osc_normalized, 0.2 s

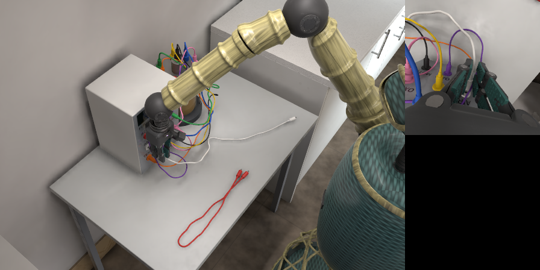R 748 -1 136, 4 -1 -100, 31 95 0, 12. Base. Camera 357 805 1283, 19 -62 -76, -95 -31 2

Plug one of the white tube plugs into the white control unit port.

[0.011, -0.008, 0.003, -0.004, -0.009, 0.000, 1.00, 0.000, 0.000, 0.000]
